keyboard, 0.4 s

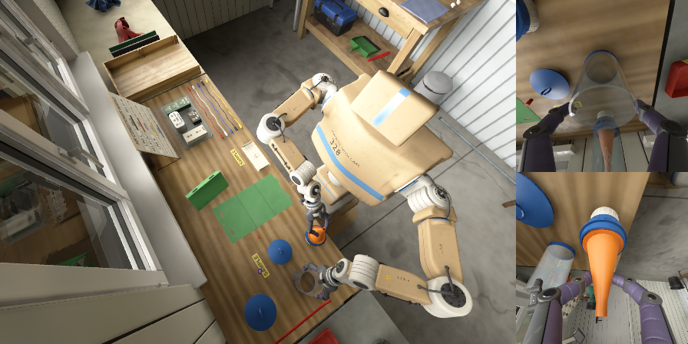R 275 1017 172, 32 77 -55, 84 4 55, 25, tips 0 -21 146, 0 21 146. L 219 1024 -22, -31 94 -13, 39 0 -92, 87, tips 0 54 146, 0 -49 147. Base. Camera 1168, 1 92 40, 100 -1 0

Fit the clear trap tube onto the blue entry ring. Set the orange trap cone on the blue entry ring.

R> a3 f11 s2 i1 l1 x15 L> x14
